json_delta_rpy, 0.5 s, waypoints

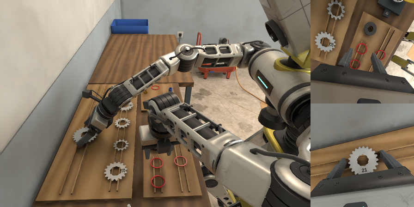R 701 24 33, 68 5 -73, 8 -100 0, 101. L 430 149 76, 6 -23 -97, -97 -26 0, 55. Base. Camera 428 584 554, 2 -82 -57, -100 -4 1

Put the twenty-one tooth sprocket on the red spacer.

{"right": {"position": {"x": -1.0, "y": 0.0, "z": 6.4}, "grip": 0.70}, "left": {"position": {"x": 0.0, "y": 0.1, "z": -0.1}, "rotation": {"roll": 0.5, "pitch": 0.3, "yaw": 0.0}}, "base": {"forward": 0.0, "left": 0.1, "turn_left": 0.0}}
